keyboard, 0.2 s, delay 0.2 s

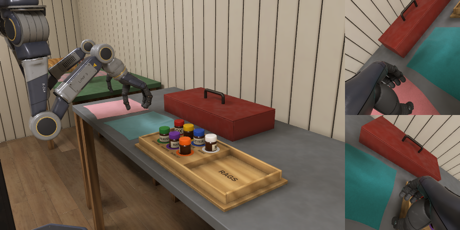R -151 342 1162, -2 100 3, 91 0 42, 45, tips 15 17 125, 21 77 126, 4 78 125, -13 78 122, -27 80 109. L -268 353 1464, 1 100 -4, -98 1 -17, 46, tips 15 -16 124, 21 -77 125, 4 -78 125, -12 -78 122, -27 -80 109. Base. Camera 474, -1 32 95, 100 4 0

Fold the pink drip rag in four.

R> a16 f10 w46 i1 q2 L> a13 f9 w30 k1 q1
